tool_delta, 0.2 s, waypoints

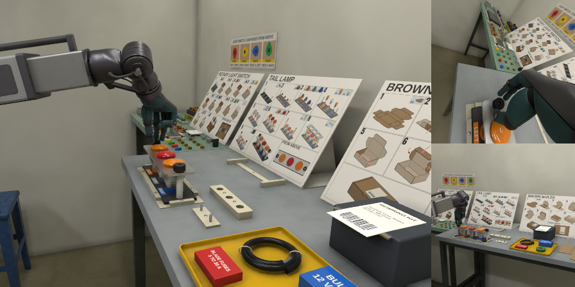R -158 191 863, 1 100 0, 28 -1 96, 29, tips 15 26 122, 24 70 123, 6 70 123, -8 32 78, -18 32 71. Base. Camera 282, 1 23 97, 100 -3 0

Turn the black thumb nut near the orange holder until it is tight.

R500499500500501499501t500500500i500500500m500501500r500500499l500500499 B500500500
